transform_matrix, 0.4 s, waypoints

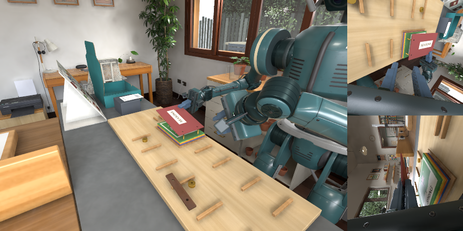R 361 -398 98, 97 26 -5, 1 -21 -98, 3. L 445 -88 171, -15 -75 -64, -13 -63 77, 30. Base. Camera 809 232 423, -49 -76 -43, -84 55 -1
right matrix: 0.261 0.006 0.965 0.361 -0.944 -0.209 0.256 -0.398 0.203 -0.978 -0.049 0.098; gripper: 0.003
left matrix: 0.980 -0.131 -0.152 0.445 -0.201 -0.628 -0.752 -0.088 0.003 0.767 -0.642 0.171; gripper: 0.030
base: 0.000 0.000 0.000

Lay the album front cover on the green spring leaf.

right matrix: 0.260 0.015 0.965 0.359 -0.942 -0.216 0.257 -0.394 0.212 -0.976 -0.042 0.086; gripper: 0.000
left matrix: 0.978 -0.137 -0.156 0.445 -0.207 -0.623 -0.755 -0.089 0.006 0.771 -0.637 0.171
